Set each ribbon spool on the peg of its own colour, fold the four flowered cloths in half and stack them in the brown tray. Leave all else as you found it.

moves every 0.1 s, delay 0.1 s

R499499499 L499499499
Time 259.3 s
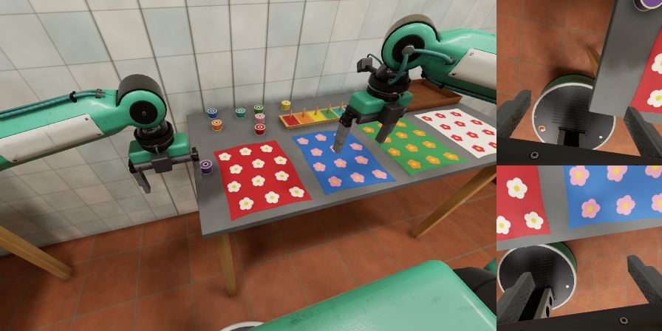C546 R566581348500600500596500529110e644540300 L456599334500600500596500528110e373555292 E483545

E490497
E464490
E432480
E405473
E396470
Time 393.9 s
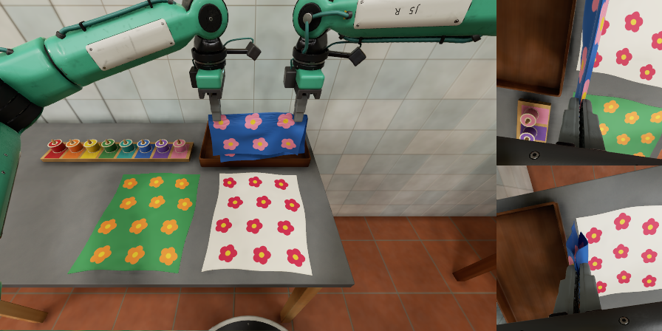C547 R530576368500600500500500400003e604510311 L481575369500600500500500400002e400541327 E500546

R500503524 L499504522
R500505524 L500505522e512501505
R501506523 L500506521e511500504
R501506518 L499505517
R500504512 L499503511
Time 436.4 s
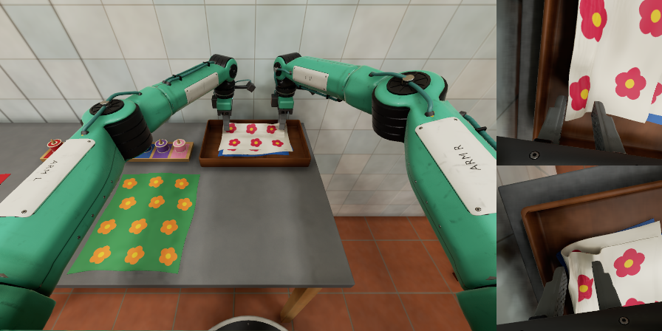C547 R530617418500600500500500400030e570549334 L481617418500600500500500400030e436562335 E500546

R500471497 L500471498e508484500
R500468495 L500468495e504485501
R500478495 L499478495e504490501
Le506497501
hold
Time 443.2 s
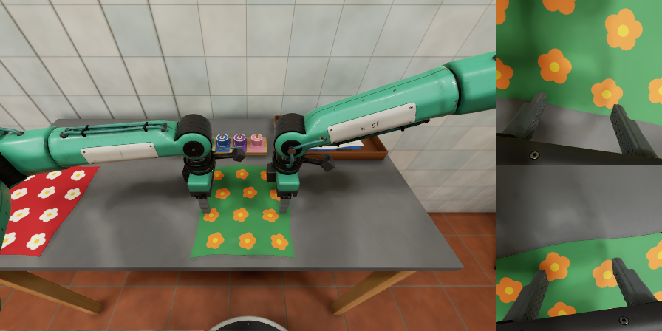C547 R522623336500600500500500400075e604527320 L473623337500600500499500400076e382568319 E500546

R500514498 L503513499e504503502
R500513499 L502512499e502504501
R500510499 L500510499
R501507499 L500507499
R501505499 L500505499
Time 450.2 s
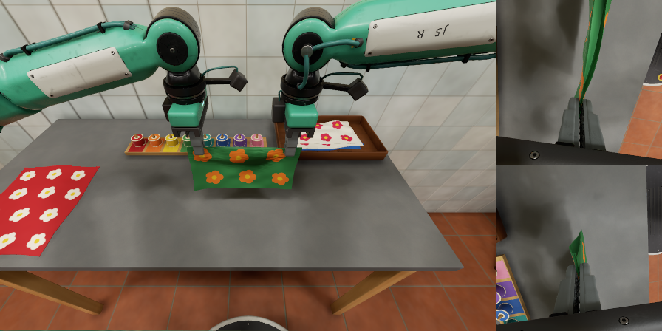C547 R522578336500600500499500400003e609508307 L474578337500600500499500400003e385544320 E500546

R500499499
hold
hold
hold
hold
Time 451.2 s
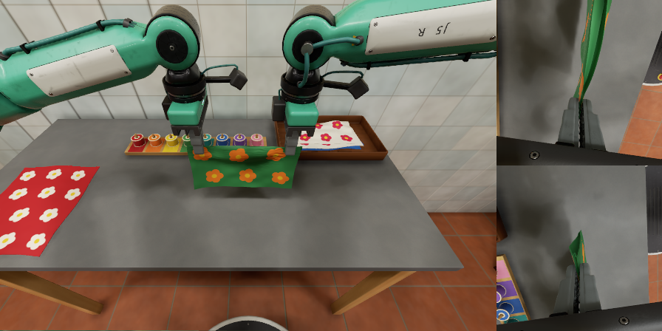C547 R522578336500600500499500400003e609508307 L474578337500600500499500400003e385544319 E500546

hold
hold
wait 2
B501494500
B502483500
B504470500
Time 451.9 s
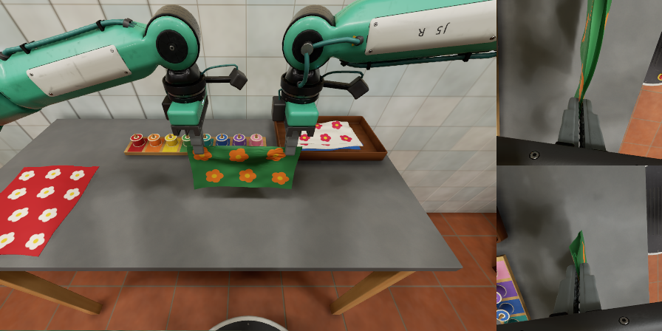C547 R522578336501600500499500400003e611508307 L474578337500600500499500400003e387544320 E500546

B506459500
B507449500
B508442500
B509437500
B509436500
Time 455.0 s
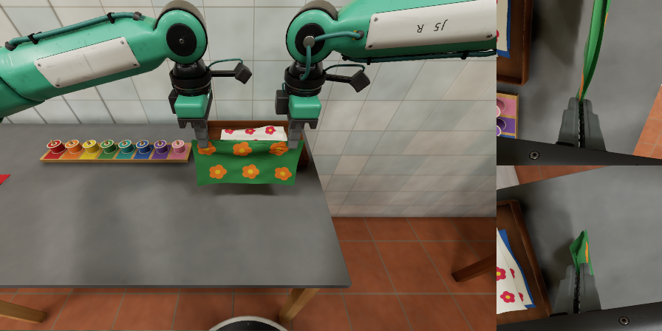C547 R525577343500600500499500400003e610509307 L477577344500600500499500400003e389540321 E500546

R510498526 L509497525500499500500
R509498526 L508497525
R508498525 L507499525
R506498525501499500500 L506499525
R505498526 L504499526
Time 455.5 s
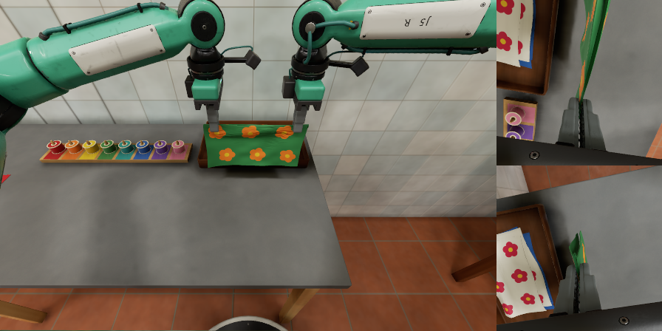C547 R529576359500600500500500400003e609513310 L481576359500600499500499400003e396540325 E500546

R503499527 L502499526
R502500527e487504510 L501500526
R502502526 L500502525
R501504525 L500504525
R501507525 L500507524
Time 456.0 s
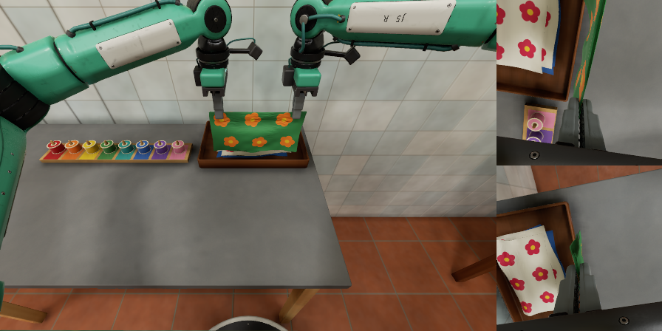C547 R530578372499600500500500400003e604516315 L482577372500600499500499400003e403541327 E500546

R500508524 L500509523e512503505
R500508519 L499509519
R500506513 L499505513
R500502506 L499502505
R501500501
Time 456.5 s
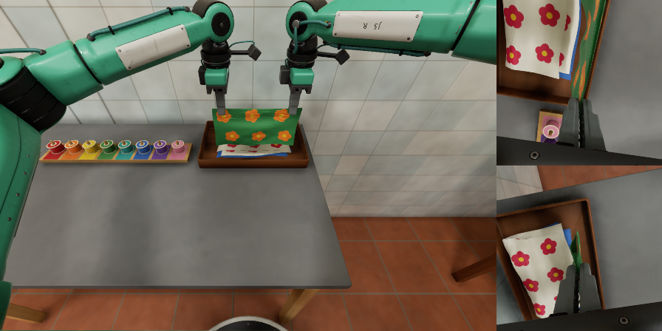C547 R530581381499600500500500400003e600519318 L482581381500600500500500400003e406543329 E500546

hold
hold
hold
hold
hold
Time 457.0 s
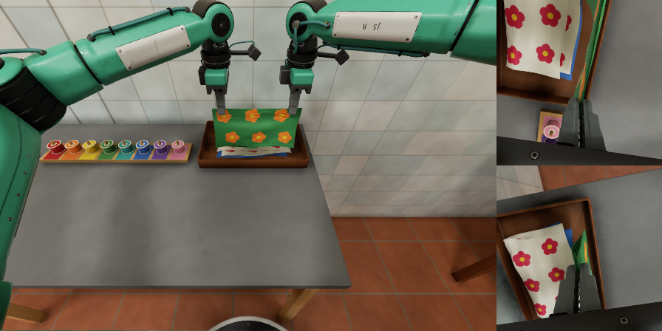C547 R530581381499600500500500400003e600519318 L482581381500600500500500400003e406543329 E500546

hold
hold
hold
hold
hold
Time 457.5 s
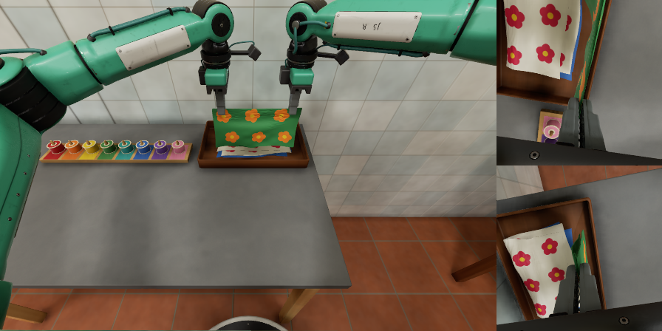C547 R530581381499600500500500400003e600519318 L482581381500600500500500400003e406543329 E500546

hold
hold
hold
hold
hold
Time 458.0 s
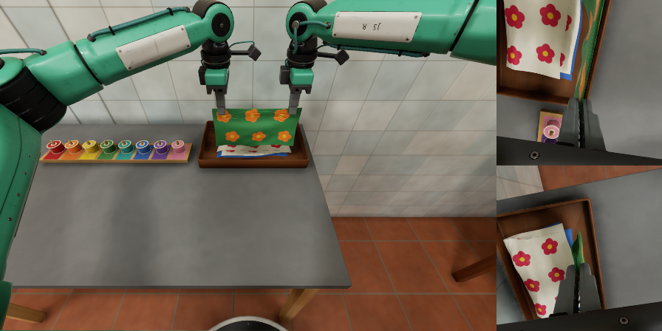C547 R530581381499600500500500400003e600519318 L482581381500600500500500400003e406543329 E500546

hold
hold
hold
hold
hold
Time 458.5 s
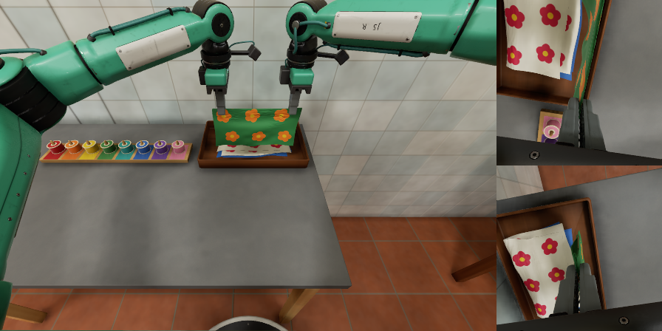C547 R530581381499600500500500400003e600519318 L482581381500600500500500400003e406543329 E500546

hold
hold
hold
R500504498 L499505498
R499510496 L498511497
R499516496 L498517496
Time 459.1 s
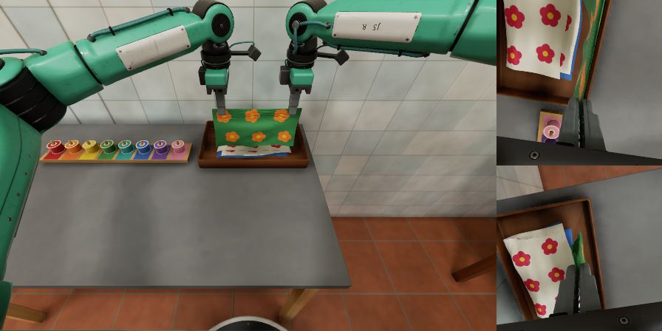C547 R530583381499600500500500400003e600520319 L482582381500600500500500400003e405544329 E500546

R500519497 L499519496
R501519498 L499519497
R501517499 L499517499
R500514501e495505504 L499515501
R500512503 L499512503
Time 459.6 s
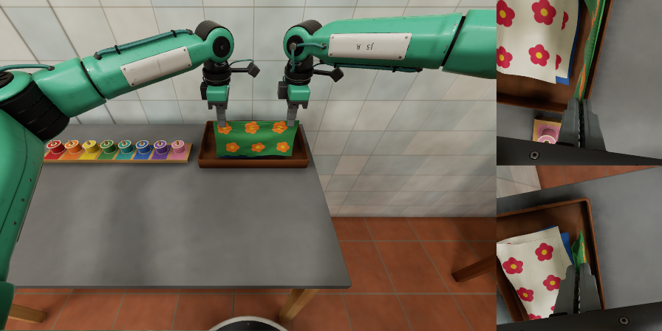C547 R530593380499600500500500400003e600524320 L482592380500600500500500400003e404549329 E500546

R500509506 L499509505e505502502
R501507508 L499508508
R501506512 L499507512
R501506515 L499507515
R500507516 L499507516
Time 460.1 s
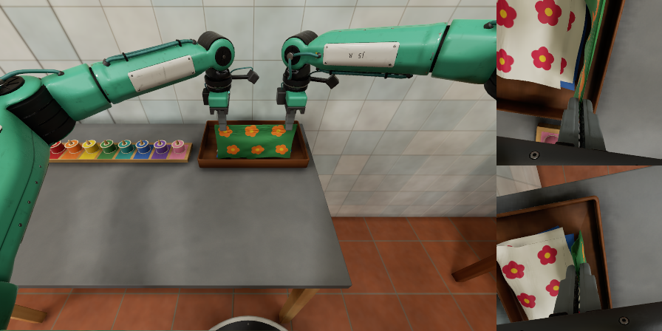C547 R530597385499600500500500400003e597527323 L482597385501600500500500400003e407551330 E500546

R501508517 L499508517
R501509519501500499500 L499510518
R501511519 L499512519
R501513519 L498514519
R501512518 L499513518
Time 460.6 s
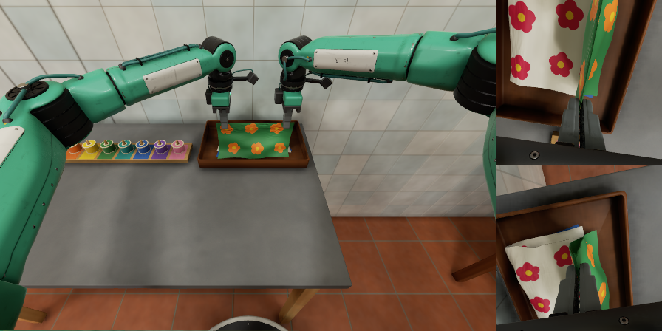C547 R530603395500600500500500400003e591533327 L482602395501600500500500400003e413554332 E500546

R501507511 L499508511
hold
R500499499
L498498499500500501500
hold
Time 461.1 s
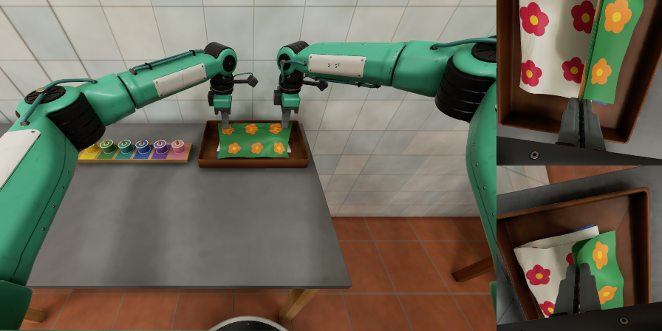C547 R530606399500600500500500400003e589535328 L482606399501600500500500400003e416555333 E500546

hold
R501498499
R501498500
R501499504 L498500503
R501501509 L498502508
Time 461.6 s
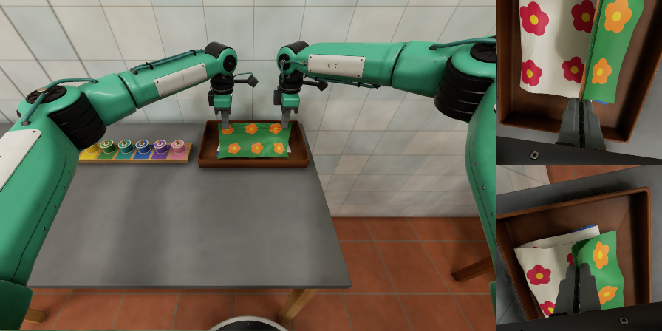C547 R530606400500600500500500400003e589536328 L482606400500600500500500400003e416555333 E500546

R501503512 L498505511
R502505512 L498506512
R502507511 L498508511
R501509511 L498509511
R502511511 L498511511
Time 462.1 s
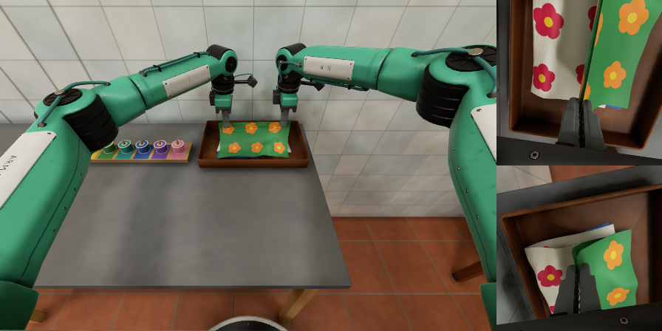C547 R530611407499600500500500400003e583540330 L482610407500600500500500400003e422558334 E500546

R502512511 L498513511e515506502
R502513510 L498514509e515505502
R502513509 L498513508
R501512508 L497512507
R502510507 L497511506
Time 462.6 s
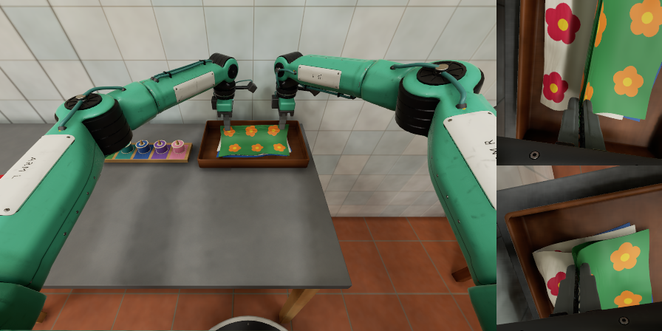C547 R529617412499600500500500400003e578546332 L482617412501600500500500400003e428561335 E500546

R502509504 L498509505
R502506503 L498507503
R502503501 L498504501
hold
hold
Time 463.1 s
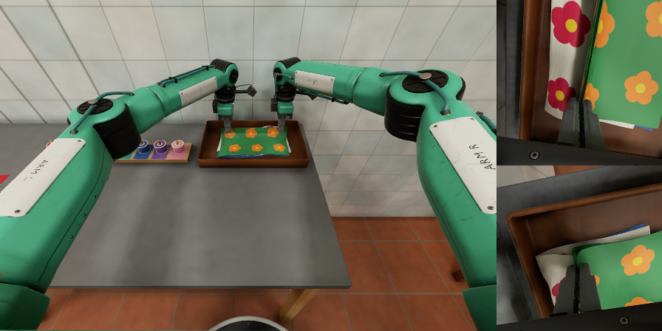C547 R529621414499600500500500400003e576549333 L482621414501600500500500400003e431563335 E500546

hold
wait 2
R502499499500500499527 L498499499500500501527
hold
hold
R500498499
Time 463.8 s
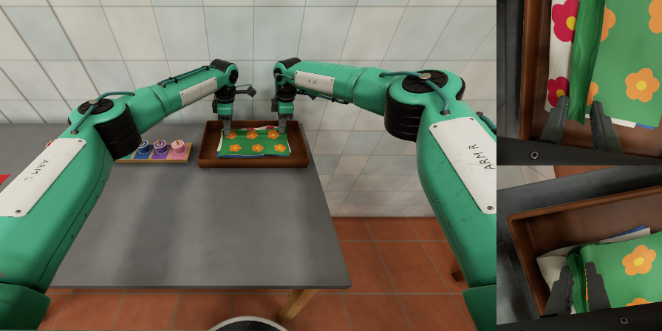C547 R530621414500600500500500400030e576549333 L482621414500600500500500400030e431563335 E500546

R500495500 L500496499
R499491500 L500491500
R499485500 L500485500
R500480501 L500480500
R500474500 L500474499
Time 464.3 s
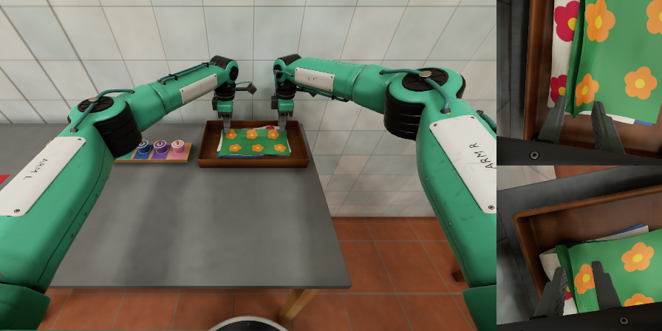C547 R530617414500600500500500400030e575547333 L482617414500600500500500400030e432560335 E500546

R500468496 L500468497
R500472495 L499473496
R500485497 L499485497
hold
hold
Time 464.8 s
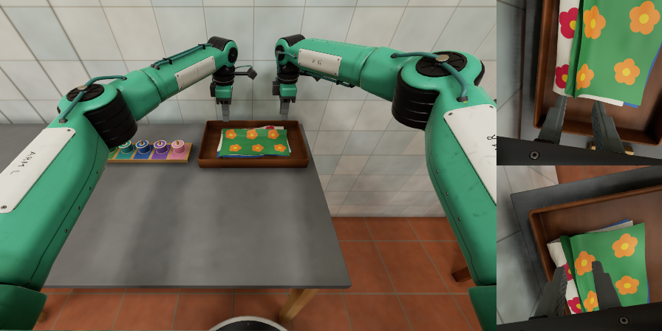C547 R530606414500600500500500400030e576542332 L481605414500600500500500400030e431556335 E500546

hold
hold
R500498497
R500498497 L500499497
L500499497
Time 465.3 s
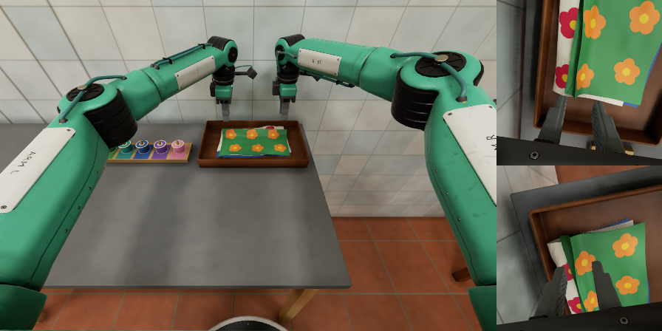C547 R530606414500600500500500400030e576542332 L482605414500600500500500400030e431556335 E500546

hold
R500499498
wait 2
B500503500
B500507500
B499513500
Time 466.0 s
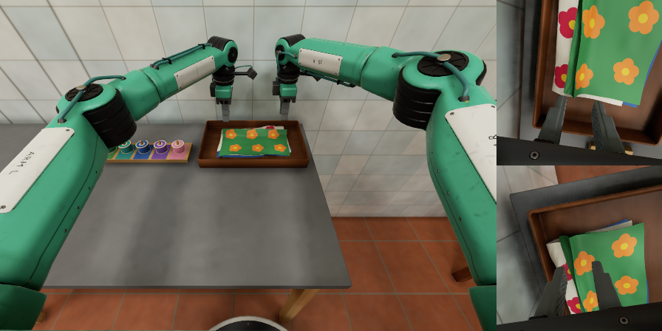C547 R530606413500600500500500400030e576541332 L481605413499600500500500400030e430556335 E500546

B499518500
B499523500
B499528500
B498533499
B498538499
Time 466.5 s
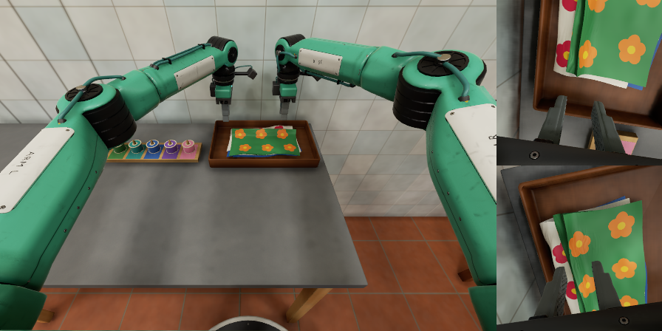C547 R530606413500600500500500400030e574541332 L481605414499600500500500400030e429556335 E500546

B498543500
B498548500
B497552500
B497554499
B497558499
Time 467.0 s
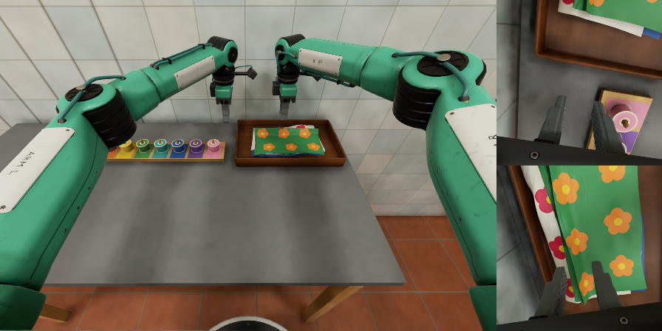C547 R530606413500600500500500400030e574541332 L482606413500600500500500400030e428556335 E500546

B497563499
B497565500
B497567500
B496570500
B496572499
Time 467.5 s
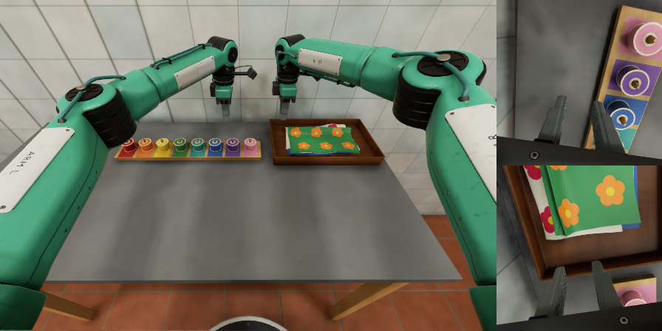C547 R530606413500600500500500400030e576541332 L481606413499600500500500400030e430556335 E500546

B497573499
B497576500
B496575500
B496576499
B496575499
